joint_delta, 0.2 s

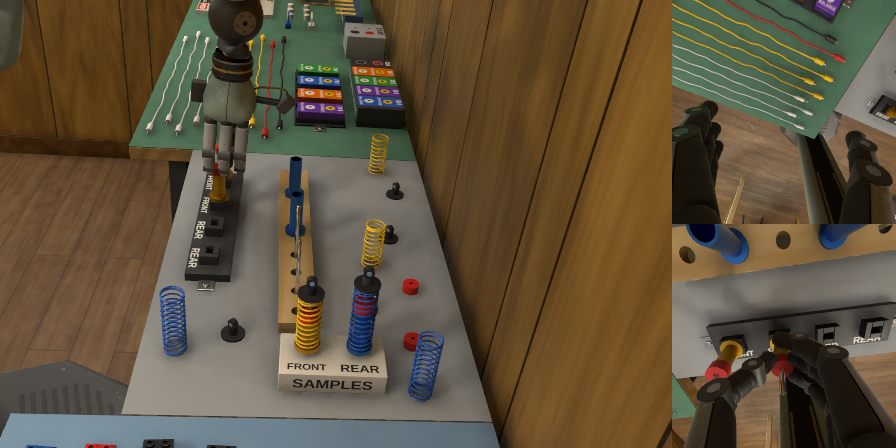R joints 112 24 -125 125 -59 7 -63, 386 -118 913, -7 -2 -100, -36 -93 5, 10, tips 0 -17 144, 23 -2 144, 0 11 146, -23 9 146. L joints 140 49 -130 122 -74 26 -114, 446 276 1079, 0 0 -100, 0 -100 0, 126, tips 0 76 145, 23 -74 147, 0 -74 147, -23 -74 147. Torso joints 749. Base. Camera 153 -1054 1451, 35 76 -55, 93 -37 8

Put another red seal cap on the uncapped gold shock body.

R485538515515492486758490t500508497i500500500m500496499r500491496 B500500500
